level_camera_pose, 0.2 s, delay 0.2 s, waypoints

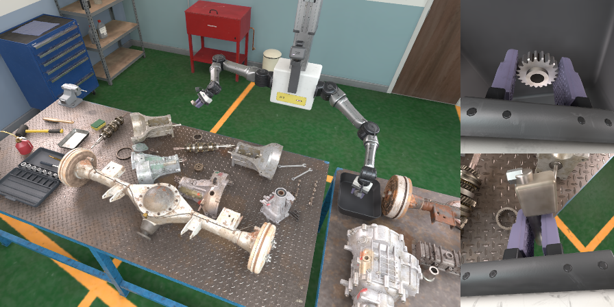R -221 1221 1714, -72 66 -24, -50 -25 83, 13. L 785 1415 1094, 0 100 0, -77 0 64, 45. Base. Camera 1473, 1 70 71, 100 -1 0
R445805679428566476450475583013 L696854523500600500423500564045 B500500500

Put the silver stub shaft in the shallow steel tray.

R440804688425564481454473585000 L696863523500600500423500564036 B500499500
